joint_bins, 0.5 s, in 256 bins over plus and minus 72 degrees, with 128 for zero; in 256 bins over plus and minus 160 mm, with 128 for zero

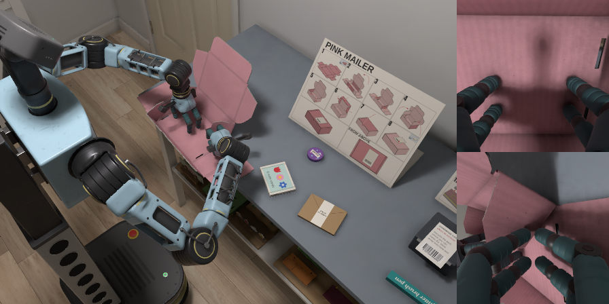R joints 17 43 -31 106 82 -57 131, 470 -95 838, 23 76 -61, -18 -59 -79, 3, tips 18 -10 131, 19 10 131, -19 10 131, -19 -10 131. L joints 64 23 -79 91 66 -91 -28, 457 48 817, 0 0 -100, 6 100 0, 72, tips 19 44 131, 19 -44 131, -19 -44 131, -19 44 131. Torso joints 665. Base. Camera -56 -857 1981, 36 48 -80, 76 -65 -4

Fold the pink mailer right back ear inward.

120 141 140 129 144 124 115 10 128 128 128 128 128 128 128 128 128 128 128 128 128 128 128 128 128 128 128 167 128 128 128 128 128 128 128 129 128 128 128 128 128 128 128 128
